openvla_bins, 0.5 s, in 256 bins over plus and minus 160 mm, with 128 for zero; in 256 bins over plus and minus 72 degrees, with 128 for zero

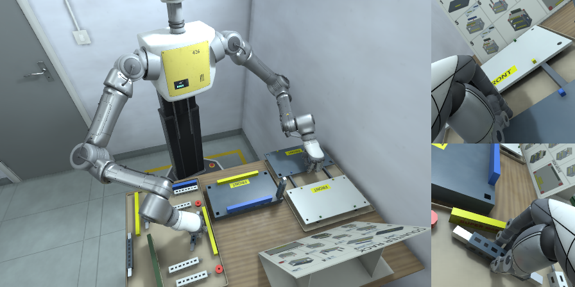R -82 333 868, 3 65 76, 100 4 -8, 14, tips 16 38 136, 27 68 138, 7 68 138, -11 43 72. L 437 130 1041, 8 83 55, -26 -51 82, 0, tips 22 -47 87, 19 -50 134, 7 -47 80, -11 -44 71. Base. Camera 871, -2 -71 -71

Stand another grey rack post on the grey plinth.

145 91 106 114 128 128 1 128 128 128 128 128 128 128 128 128 128 128 128 128 128 128 128 128 128 0 128 128 128 128 128 128 128 128 128 128 128 128 128 128 128
